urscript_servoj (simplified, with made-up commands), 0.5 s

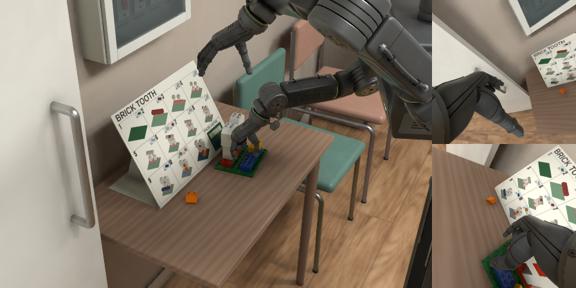R joints -1 37 -21 107 24 -62 20, 434 -250 93, -13 -2 -99, 98 15 -13, 32, tips 12 8 104, 12 70 105, 5 37 62, -8 34 55, -18 33 48. L joints 138 28 -116 117 90 -67 86, 472 53 518, 0 0 -100, -100 0 0, 81, tips 13 10 103, 18 -89 104, 3 -90 105, -11 -90 102, -24 -88 86. Torso joints 814. Base. Camera 387 1161 1058, 8 -83 -55, -100 -10 0
right: servoj([-0.0153, 0.6470, -0.3631, 1.8625, 0.4168, -1.0902, 0.3471])
right: rq_move(153)
right: set_thumb([0.012, 0.008, 0.104])
right: set_index([0.012, 0.070, 0.105])
right: set_middle([0.005, 0.037, 0.062])
right: set_ring([-0.008, 0.034, 0.055])
right: set_little([-0.018, 0.033, 0.048])
left: servoj([2.4145, 0.4919, -2.0213, 2.0342, 1.5720, -1.1781, 1.5022])
left: rq_move(0)
left: set_thumb([0.013, 0.010, 0.103])
left: set_index([0.018, -0.089, 0.104])
left: set_middle([0.003, -0.090, 0.105])
left: set_ring([-0.011, -0.090, 0.102])
left: set_little([-0.024, -0.088, 0.086])
set_torso([0.814])
set_base([0.000, 0.000, 0.0000])

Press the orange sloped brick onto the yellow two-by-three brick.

right: servoj([0.4699, 0.3090, -0.5593, 1.2706, 0.3953, -1.0786, 0.1975])
right: rq_move(154)
right: set_thumb([0.012, 0.009, 0.104])
right: set_middle([0.005, 0.037, 0.063])
right: set_little([-0.018, 0.033, 0.049])
left: servoj([2.4165, 0.4938, -2.0204, 2.0385, 1.5726, -1.1786, 1.5046])
